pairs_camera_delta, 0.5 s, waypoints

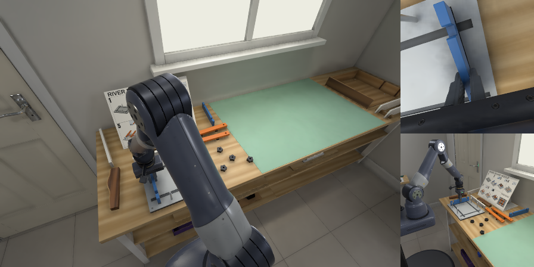R -205 198 788, 0 71 71, -92 28 -28, 12. Base. Camera 1524, 0 -71 -71

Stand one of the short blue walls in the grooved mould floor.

position x=+0 y=+4 z=+3 rotation rx=+1.0 ry=-0.5 rz=+0.5 grip=-12 | base forward=+0 left=+0 turn_left=+0.0
